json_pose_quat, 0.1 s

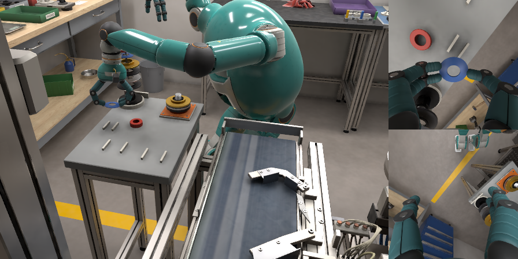R 317 -194 272, 0 0 -100, 0 100 0, 126, tips 0 -75 146, 12 74 147, -12 74 147. L 598 85 61, 13 7 -99, 98 -18 12, 42, tips 0 32 130, 12 -27 131, -12 -28 130. Base. Camera 831 1094 597, -40 -75 -53, -88 47 0
{"right": {"position": [0.317, -0.194, 0.272], "rotation": [0.000, 0.000, 1.000, 0.001], "gripper": 0.126, "thumb": [0.000, -0.075, 0.146], "index": [0.012, 0.074, 0.147], "middle": [-0.012, 0.074, 0.147]}, "left": {"position": [0.598, 0.085, 0.061], "rotation": [0.016, 0.764, 0.641, 0.073], "gripper": 0.042, "thumb": [0.000, 0.032, 0.130], "index": [0.012, -0.027, 0.131], "middle": [-0.012, -0.028, 0.130]}, "base": [0.000, 0.000, 0.000]}

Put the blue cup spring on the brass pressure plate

{"left": {"position": [0.560, 0.092, 0.087], "rotation": [0.013, 0.765, 0.642, 0.053], "gripper": 0.027, "thumb": [0.000, 0.026, 0.128], "index": [0.012, -0.021, 0.130], "middle": [-0.012, -0.022, 0.129]}}
